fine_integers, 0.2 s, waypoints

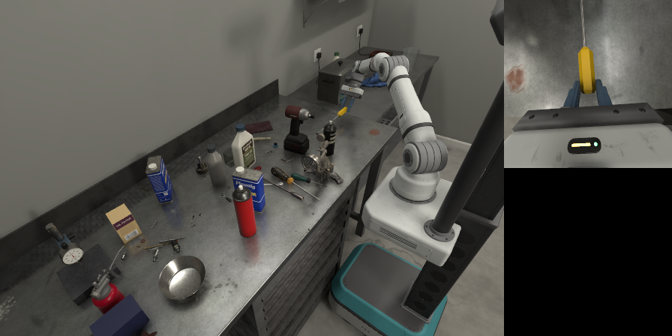R 553 -387 62, 0 54 -84, 100 1 0, 28. Base. Camera -59 950 853, 56 -53 -64, -74 -67 -10
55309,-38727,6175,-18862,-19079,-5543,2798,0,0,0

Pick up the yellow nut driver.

55354,-38774,7561,-18843,-19061,-5566,0,44,0,0
